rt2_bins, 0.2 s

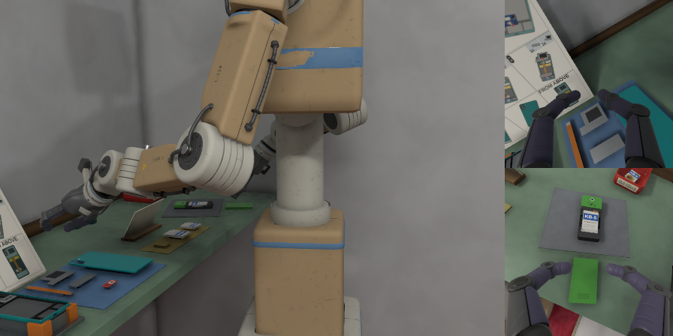R 236 -419 42, 63 3 -77, 18 -98 11, 47, tips 0 -32 130, 0 31 131. L 479 133 109, 75 -35 -56, -57 -78 -26, 26, tips 0 22 146, 0 -21 146. Base. Camera -101 1196 456, 16 -97 -20, -99 -16 -3

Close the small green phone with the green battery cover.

0 119 127 127 145 112 125 161 128 128 128 128 128 128 128 128 128 128 128 128 202 128 128 128 128 128 128 128 128 128
